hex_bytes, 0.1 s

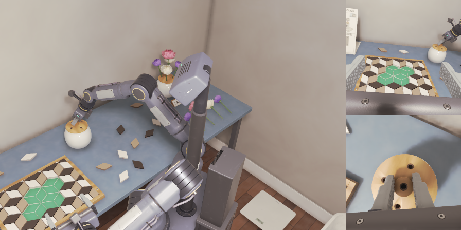R -422 1174 1379, -48 87 13, 25 -1 97, 26. L -283 960 698, -60 16 79, 78 -9 61, 110. Base. Camera 1322, 4 63 78, 100 -6 0

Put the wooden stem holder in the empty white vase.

80480080A80080080095F800800800800800800000800800800
